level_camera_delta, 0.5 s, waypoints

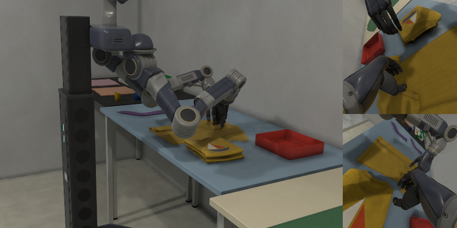R 217 456 1628, 6 100 2, -32 0 95, 36, tips 15 21 124, 21 72 125, 4 72 125, -13 73 122, -27 74 110. L 208 502 1825, -4 100 7, -50 -8 86, 36, tips 15 -21 124, 21 -72 125, 4 -72 125, -12 -73 121, -27 -75 109. Base. Camera 564, 1 25 97, 100 -2 0

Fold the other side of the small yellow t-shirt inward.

R591520577500487499502t500500500i500500500m500501500r500500500l500500500 L350490372493500496501t500500500m500499500r500500500l500500500 B500500500
